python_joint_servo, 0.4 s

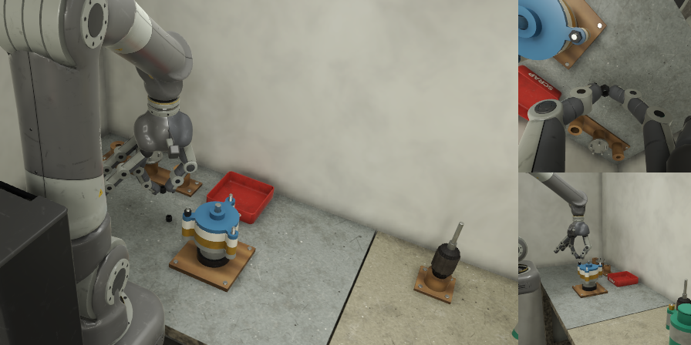R joints -8 -5 4 131 -18 65 -137, 396 71 158, -1 -1 -100, -66 75 0, 9, tips 0 -16 176, 30 126 155, 0 16 179, -30 126 155. Torso joints 655. Camera -376 -415 853, 77 28 -58, 41 -90 11
arm.servo_j([-0.148, -0.095, 0.062, 2.282, -0.311, 1.131, -2.390])
arm.gripper.move(0.009)
arm.move_thumb(0.000, -0.016, 0.176)
arm.move_index(0.030, 0.126, 0.155)
arm.move_middle(0.000, 0.016, 0.179)
arm.move_ring(-0.030, 0.126, 0.155)
torso.move(0.655)

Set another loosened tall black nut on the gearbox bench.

arm.servo_j([-0.175, 0.055, 0.094, 2.356, -0.229, 0.855, -2.248])
arm.gripper.move(0.000)
arm.move_thumb(0.000, -0.012, 0.174)
arm.move_index(0.030, 0.126, 0.156)
arm.move_middle(0.000, 0.009, 0.176)
arm.move_ring(-0.030, 0.126, 0.156)
